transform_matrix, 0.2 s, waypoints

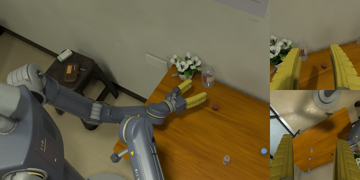R 429 -124 1136, 0 0 -100, -15 99 0, 110. L 707 233 933, 89 42 -18, 44 -89 11, 80. Camera 502 -561 2272, -5 54 -84, 97 -16 -16
right matrix: -0.988 -0.154 -0.001 0.429 -0.154 0.988 0.001 -0.124 0.001 0.001 -1.000 1.136; gripper: 0.110
left matrix: 0.116 0.438 0.891 0.707 0.178 -0.892 0.415 0.233 0.977 0.111 -0.181 0.933; gripper: 0.080

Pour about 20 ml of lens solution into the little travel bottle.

left matrix: 0.155 0.580 0.799 0.717 0.247 -0.806 0.537 0.239 0.956 0.114 -0.269 0.923; gripper: 0.079
